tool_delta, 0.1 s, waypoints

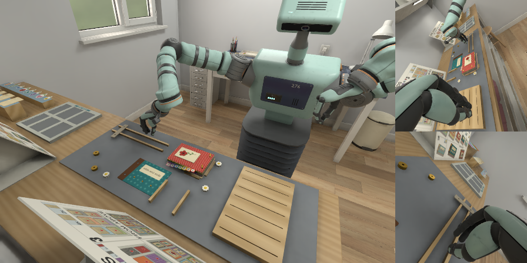R -183 450 617, -2 100 2, -88 -3 48, 13, tips 13 27 105, 17 53 106, 3 52 105. L 366 292 478, 0 100 0, 100 0 6, 0, tips 12 -34 104, 18 -42 105, 4 -41 105. Base. Camera 1345, 1 58 81, 100 -2 0

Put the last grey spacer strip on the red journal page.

R501522501501501500502t500497500i500502500m500503500 L500500500501500499500t501496499i500504499m500501500 B500500500
